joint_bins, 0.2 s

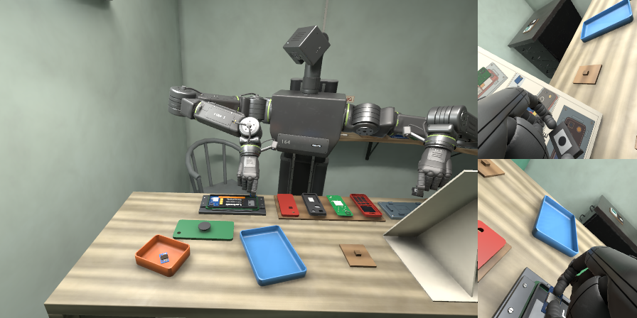R joints 106 49 -109 136 53 -67 82, 438 -104 47, 2 2 -100, 96 26 3, 2, tips 15 28 90, 16 48 92, 6 38 53, -8 36 47, -18 35 43. L joints 135 97 -117 134 -95 72 -157, 394 326 122, 0 0 -100, -96 28 0, 21, tips 15 -15 92, 14 -60 92, 5 -38 53, -9 -36 47, -19 -35 43. Torso joints 670. Base. Camera 1083 74 441, -87 -30 -38, -34 94 2

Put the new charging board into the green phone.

125 128 127 129 123 128 130 0 128 128 128 128 128 128 128 128 128 128 128 128 128 128 128 128 128 128 128 128 128 128 19 128 128 128 128 128 128 128 128 128 128 128 128 128 128 128 128 128 128 128
